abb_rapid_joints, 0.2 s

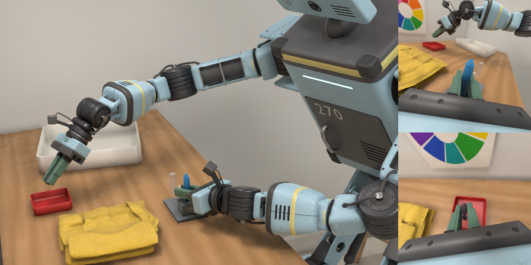R joints 102 44 -70 62 -116 44 17, 774 -402 78, 72 5 -69, 6 -100 -1, 13. L joints 84 18 -78 86 127 -15 107, 532 -139 61, 19 -97 -13, -98 -20 0, 14. Torso joints 356. Base. Camera 1291 1120 739, -51 -79 -34, -82 56 -6
T_ROB_R: MoveAbsJ [101.9,44.2,-70.1,61.5,-116.4,44.4,16.8], vmax, fine, tool0;
T_ROB_R: g_MoveTo 13.1;
T_ROB_L: MoveAbsJ [84.5,18.4,-77.8,86.0,127.5,-14.7,107.4], vmax, fine, tool0;
T_ROB_L: g_MoveTo 14.3;
Set_torso [356.2];
Set_base [0.0,0.0,0.0];

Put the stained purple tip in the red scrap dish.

T_ROB_R: MoveAbsJ [100.0,41.0,-70.0,55.2,-115.4,40.7,13.3], vmax, fine, tool0;
T_ROB_R: g_MoveTo 0.2;
T_ROB_L: g_MoveTo 0.5;
Set_base [0.0,0.1,0.0];
